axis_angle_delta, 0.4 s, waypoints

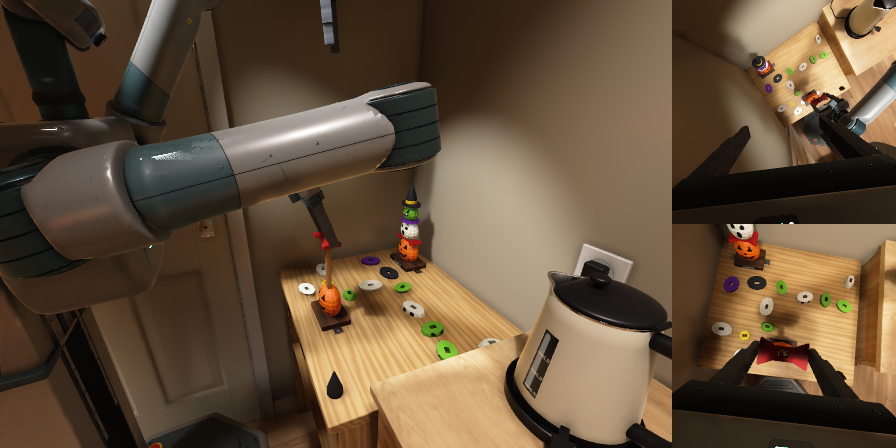R 506 10 256, 34 -3 -94, -8 -100 0, 91. L 611 180 714, 6 -3 -100, -48 -88 0, 128. Base. Camera 253 -659 577, 36 85 -38, 92 -40 -3

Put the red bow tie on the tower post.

right position: 0.1 0.0 -8.0; rotation: 0.14 0.35 0.92 1.0; gripper: 8.5
left position: 0.1 0.0 0.0; rotation: 0.33 0.65 0.69 0.5
base: 0.0 0.0 0.0
